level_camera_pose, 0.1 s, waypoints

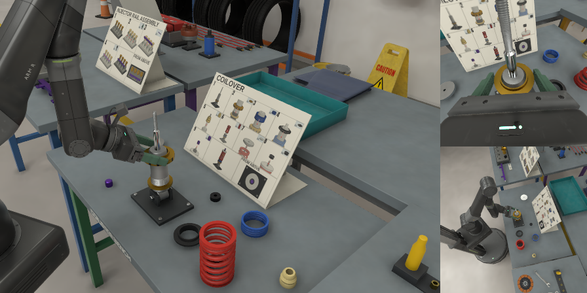R -158 545 848, 80 50 34, 39 0 -92, 85. Base. Camera 724, 1 52 85, 100 -2 0
R461636462580550534539500408085 B500500500

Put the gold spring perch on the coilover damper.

R460641462580550533538500408075
